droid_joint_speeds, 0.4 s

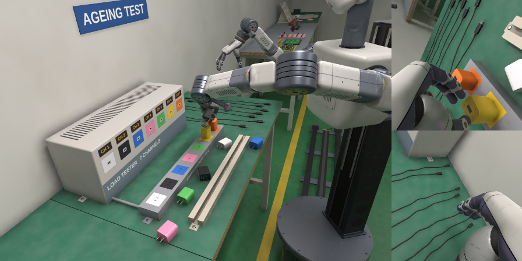R joints -28 67 69 123 83 -97 12, 356 -484 211, 0 0 -100, 100 0 0, 96, tips 15 -12 123, 21 106 124, 4 106 125, -13 107 122, -28 104 102. L joints 110 8 -122 72 -17 52 71, 565 -91 113, 27 -25 -93, 67 74 -1, 24, tips 15 -26 124, 24 -66 125, 6 -66 125, -10 -40 66, -21 -39 59. Torso joints 588. Base. Camera 725 856 608, -10 -87 -49, -99 16 -7

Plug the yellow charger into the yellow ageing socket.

[0.00, 0.01, 0.00, 0.00, 0.00, 0.00, 0.00, 0.00, 0.000, 0.000, 0.000, 0.000, 0.000, 0.000, 0.000, 0.000, 0.000, 0.000, 0.000, 0.000, 0.000, 0.000, 0.000, -0.15, -0.30, 0.06, -0.63, -0.09, 0.68, 0.31, 0.91, 0.001, -0.012, 0.000, 0.000, 0.007, 0.000, 0.000, 0.007, 0.000, 0.000, 0.000, 0.000, 0.000, 0.000, 0.000, -0.002, 0.000, 0.000, 0.000]
